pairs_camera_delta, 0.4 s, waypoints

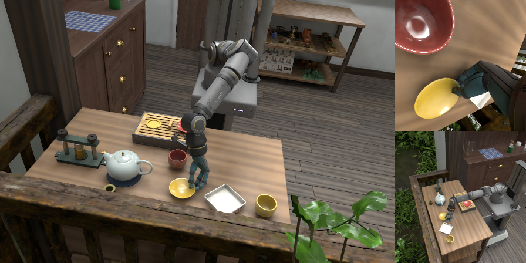R -12 182 1001, -36 93 -10, 70 34 63, 2, tips 12 30 105, 17 45 105, 3 46 106. Base. Camera 768, 9 -79 -61

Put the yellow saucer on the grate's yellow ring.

position x=+0 y=-6 z=-5 grip=-2 thumb thumb_x=+1 thumb_y=+9 thumb_z=-3 index index_x=+0 index_y=-4 index_z=-2 middle middle_x=+0 middle_y=-2 middle_z=-1 | base forward=+0 left=+0 turn_left=+0.0
